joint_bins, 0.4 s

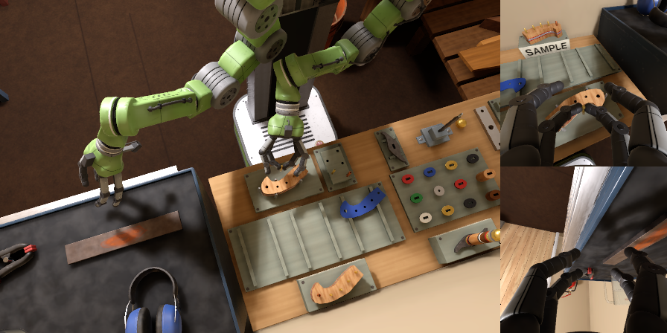R joints 64 -15 76 72 35 -117 -46, 296 -676 167, 20 -58 -79, 94 34 0, 65, tips 18 -12 146, 18 69 147, -18 52 147, -18 -9 146. L joints -70 -23 61 83 112 97 -79, 386 -205 110, 75 -30 -59, -37 -93 0, 60, tips 18 38 147, 18 -38 147, -18 -8 144, -18 9 144. Torso joints 680. Base. Camera 637 -368 1082, -28 8 -96, 30 95 -1

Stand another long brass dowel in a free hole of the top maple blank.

128 128 128 128 128 128 128 131 128 128 128 128 128 128 128 128 128 128 128 128 141 132 124 126 141 117 124 120 128 128 128 128 128 128 128 128 128 128 128 128 128 128 128 128
